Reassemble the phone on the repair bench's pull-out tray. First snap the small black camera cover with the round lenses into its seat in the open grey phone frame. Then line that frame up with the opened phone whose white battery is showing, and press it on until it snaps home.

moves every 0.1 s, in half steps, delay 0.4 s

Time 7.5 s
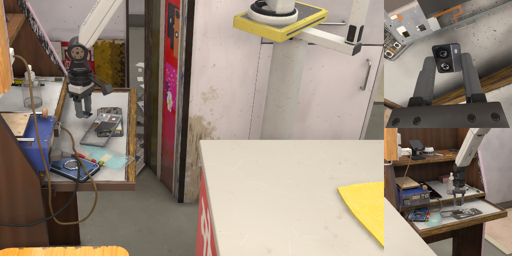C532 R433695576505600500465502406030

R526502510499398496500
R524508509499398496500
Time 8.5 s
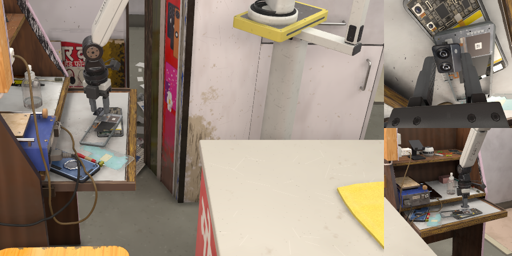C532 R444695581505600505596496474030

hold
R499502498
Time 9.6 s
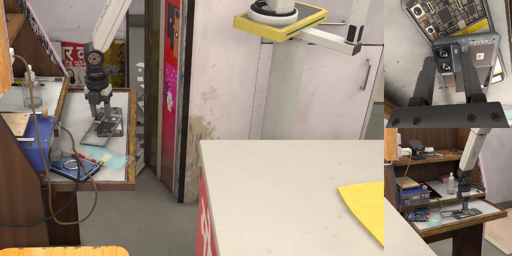C532 R444699580505600505598496480030

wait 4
R498496501
R499490503
R499484504498496501500
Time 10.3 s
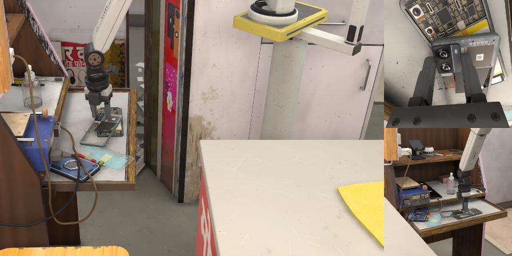C532 R444700580505600505598496480030

R501482508498492501500
R500486519497480503500
R498490528497470505500
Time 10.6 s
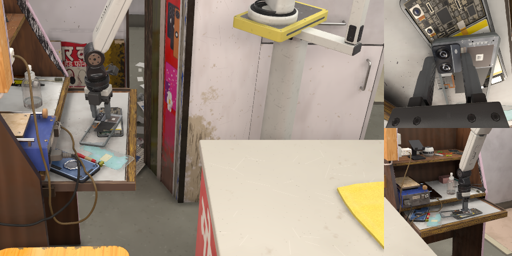C532 R444699580505600505598497480030

R498498534495464506500
R498504532495464504500
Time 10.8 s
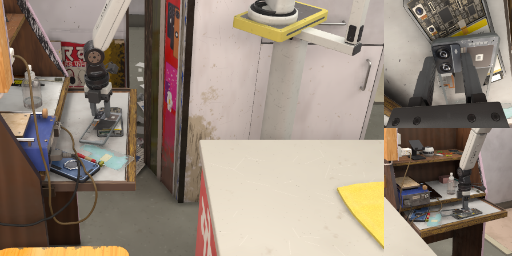C532 R444698581504600505598497480030

R498506526497470503500
R500506519499480503500
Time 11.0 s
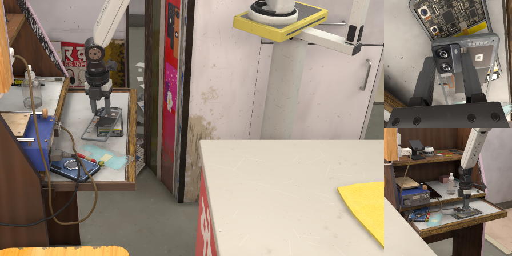C532 R444696582503600504599497486030

R499504511499488503500
hold
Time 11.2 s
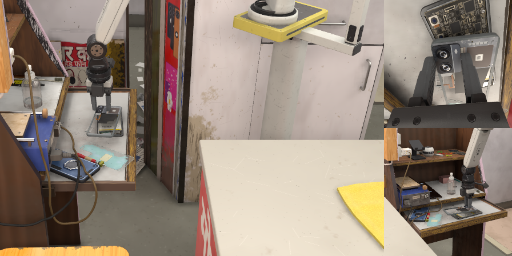C532 R444696586501600503600499499030

hold
hold
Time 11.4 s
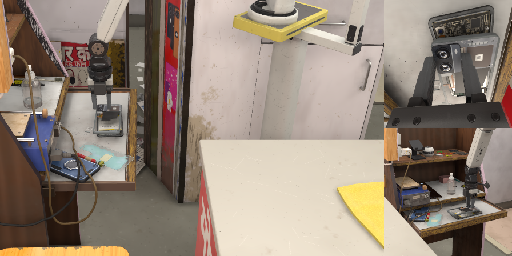C532 R443696589499600501599500511030

R499502504500502500509
R499504511
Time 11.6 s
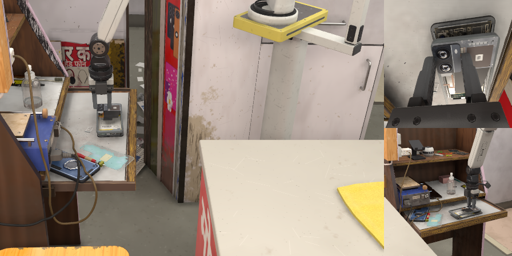C532 R443697590498600501599501515030

R500506513502500499500
R501508508
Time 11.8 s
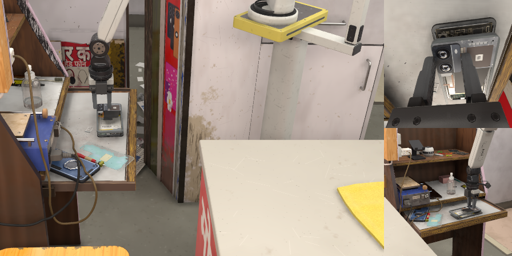C532 R443697590498600501599502516030

R501510504
R501510502
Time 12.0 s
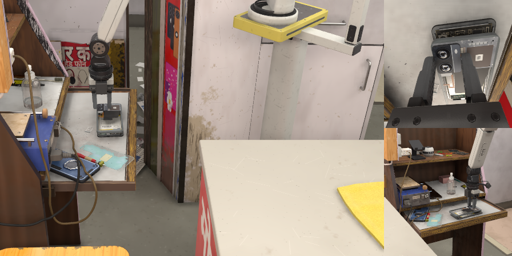C532 R443697591498600501599502515030

R500506500
R500506500
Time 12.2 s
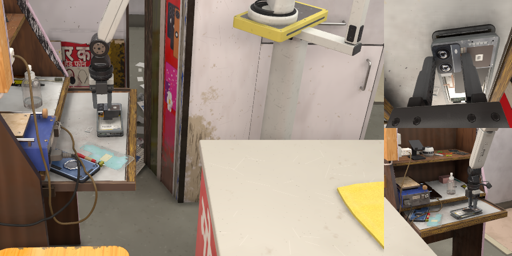C532 R443698592498600502599501515030

R500506500
R500506500
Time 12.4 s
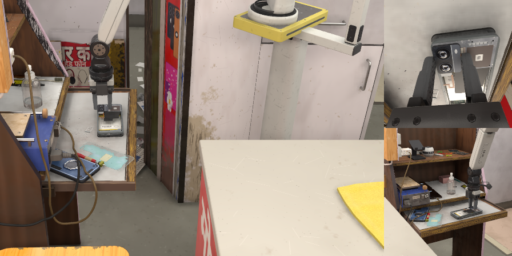C532 R443699592498600502599501516030

hold
hold
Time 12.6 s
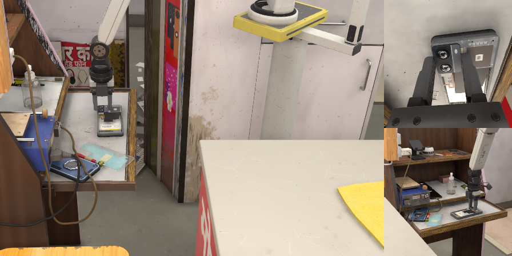C532 R443700593498600502599501516030

hold
R500500500500500500531
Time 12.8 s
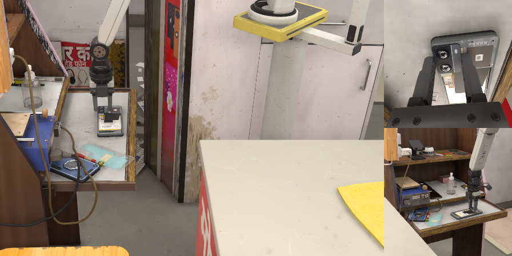C532 R443700593498600502599501516030

hold
hold
hold
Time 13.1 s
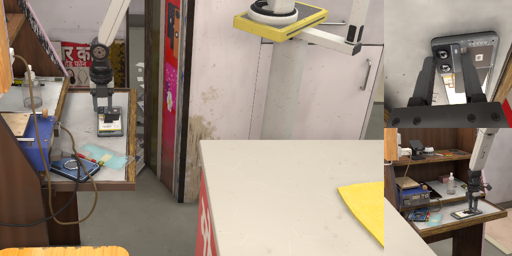C532 R443701593498600502599501516030

hold
hold
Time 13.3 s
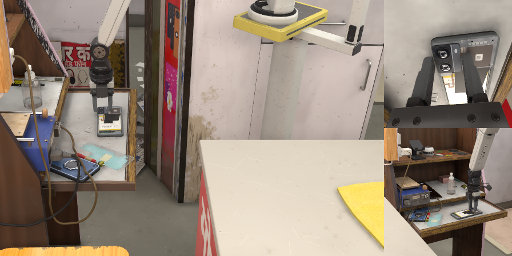C532 R443701593498600502599501516043

R501494496
R505484490
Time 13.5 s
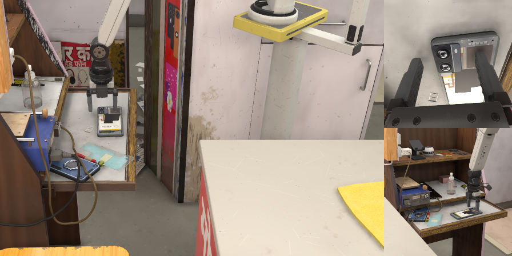C532 R443701593498600502599501516061

R512480477
R518484465
R522494457
R523502455498500501500
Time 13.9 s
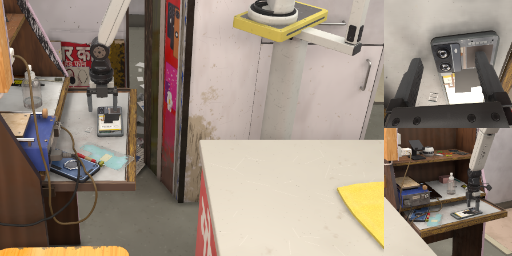C532 R443700592498600502599501516061

R521510462
R514516470
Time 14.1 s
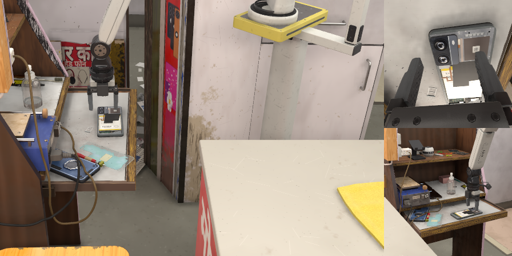C532 R444698590498600502599501516061

R509520482
R504516492
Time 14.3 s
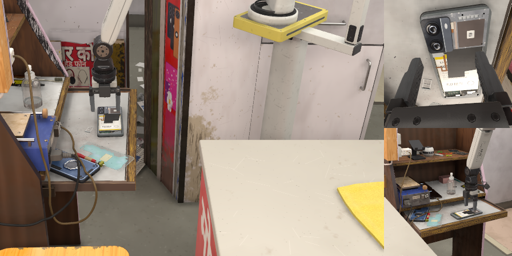C532 R447697586498600502599501516061

R502512499
R500510500
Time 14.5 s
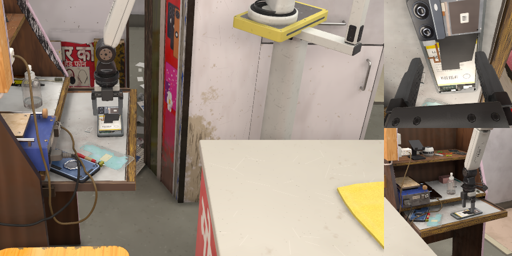C532 R449698582498600501599502516061

R500514500
R502516499
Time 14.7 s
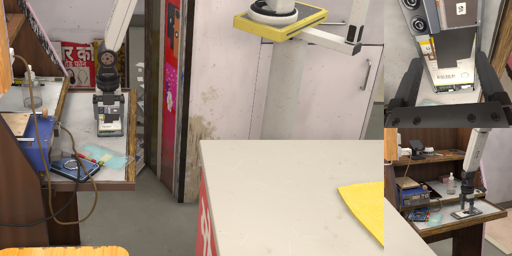C532 R450700579498600501599502516061

R502520499
R502522499
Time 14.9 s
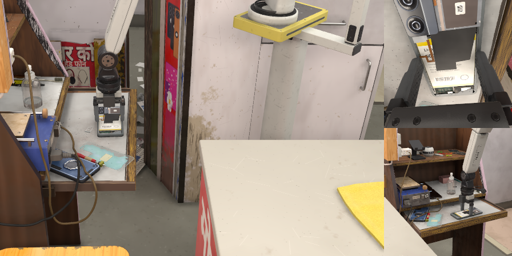C532 R450701579498600501599502516061

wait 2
R502494506499502498506
R502462514
R499428536500500500500
R499410557
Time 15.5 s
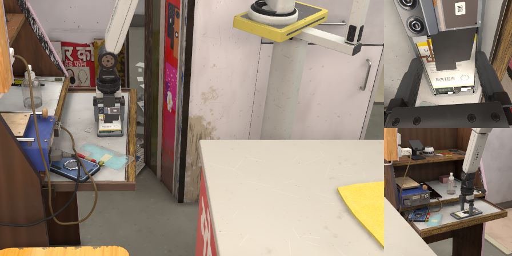C532 R450701579498600501599502516061

R498416578
R498430587
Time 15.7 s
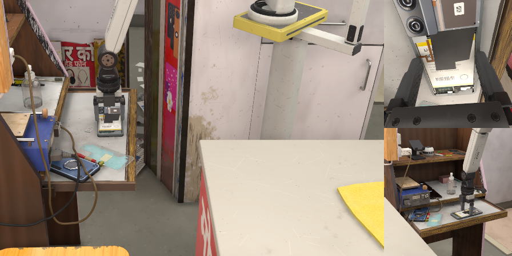C532 R450700580499600501599501515067

R500452578
R498468559
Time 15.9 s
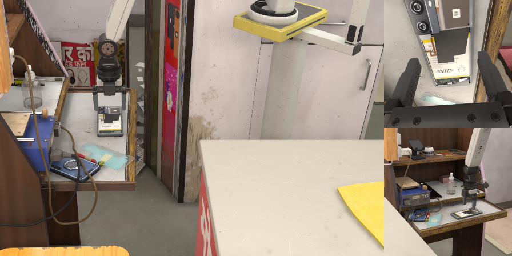C532 R450691584498600501599501515067

R498486534
hold
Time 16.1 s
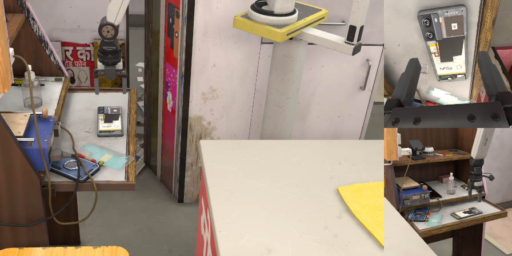C532 R450683593498600501599501515067

R500500500
hold
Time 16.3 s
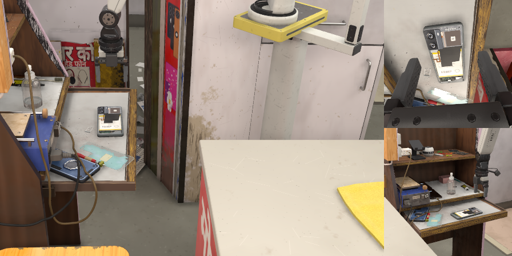C532 R450678600498600501599501515067

hold
hold
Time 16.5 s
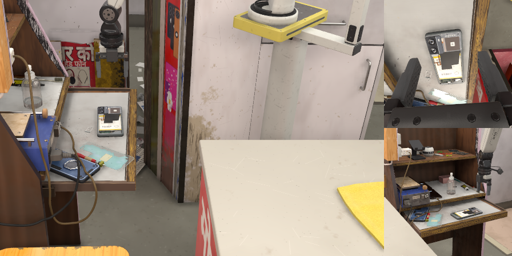C532 R450677603499600501599501515067

hold
hold
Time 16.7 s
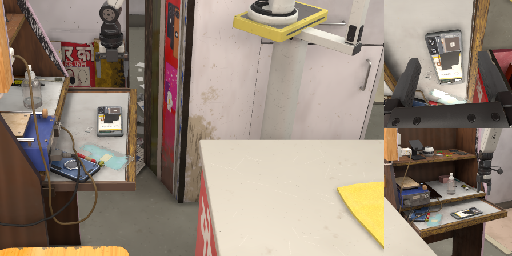C532 R450677603499600501599501515067

hold
hold
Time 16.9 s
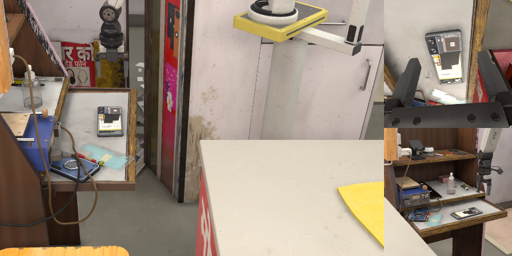C532 R450677603499600501599501515067

hold
hold
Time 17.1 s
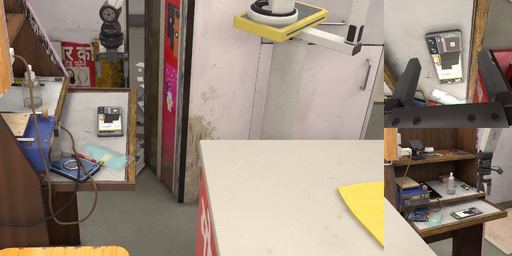C532 R450677603499600501599501515067

hold
